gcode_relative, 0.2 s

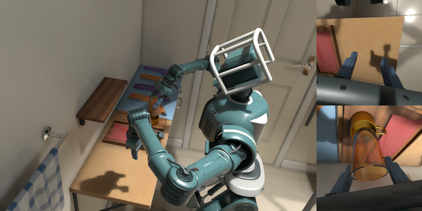R 420 -233 159, 46 25 -85, -49 87 0, 65. L 391 199 206, 0 -21 -98, 25 95 -20, 50. Base. Camera 220 977 992, 12 -81 -57, -98 -20 8

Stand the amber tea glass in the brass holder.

T1 G91 G1 X0.2 Y-1.3 Z-3.6 A0.0 B0.0 C0.0 S54.4
